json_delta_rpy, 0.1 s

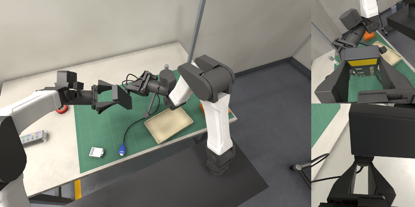R 498 -107 936, 73 68 -5, -20 29 94, 23. L 424 -45 1014, -20 -93 -30, -91 29 -31, 60. Camera 19 -29 1495, 52 -23 -82, -41 -91 0

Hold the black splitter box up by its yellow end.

{"right": {"position": {"x": -0.2, "y": 0.0, "z": -0.8}, "rotation": {"roll": 0.2, "pitch": 0.5, "yaw": 0.0}, "grip": 0.18}, "left": {"position": {"x": 0.3, "y": 0.0, "z": 0.2}, "rotation": {"roll": -0.1, "pitch": -0.2, "yaw": 0.0}, "grip": 0.66}}
